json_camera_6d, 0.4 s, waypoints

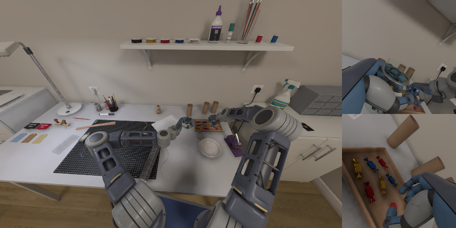R 319 82 905, 0 76 65, -26 -63 73, 19, tips 13 17 91, 14 61 92, 5 37 62, -8 34 55. L 133 53 712, 98 2 21, 14 69 -71, 19, tips 12 -20 102, 18 -55 103, 4 -48 103, -10 -54 100. Camera 698, 0 -76 -65
{"right": {"position": [0.319, 0.082, 0.905], "rotation": [-0.965, 0.170, -0.198, -0.261, -0.626, 0.734], "gripper": 0.019, "thumb": [0.013, 0.017, 0.091], "index": [0.014, 0.061, 0.092], "middle": [0.005, 0.037, 0.062], "ring": [-0.008, 0.034, 0.055]}, "left": {"position": [0.133, 0.053, 0.712], "rotation": [0.163, -0.723, -0.671, 0.137, 0.691, -0.710], "gripper": 0.019, "thumb": [0.012, -0.020, 0.102], "index": [0.018, -0.055, 0.103], "middle": [0.004, -0.048, 0.103], "ring": [-0.010, -0.054, 0.100]}}

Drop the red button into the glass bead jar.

{"right": {"position": [0.339, 0.080, 0.925], "rotation": [-1.000, 0.017, -0.013, -0.021, -0.646, 0.763], "gripper": 0.019, "thumb": [0.013, 0.017, 0.091], "index": [0.013, 0.062, 0.092], "middle": [0.005, 0.037, 0.062], "ring": [-0.008, 0.034, 0.055]}, "left": {"position": [0.133, 0.052, 0.712], "rotation": [0.168, -0.726, -0.667, 0.136, 0.687, -0.714], "gripper": 0.004, "thumb": [0.015, -0.055, 0.089], "index": [0.017, -0.045, 0.101], "middle": [0.004, -0.030, 0.094], "ring": [-0.010, -0.045, 0.096]}}
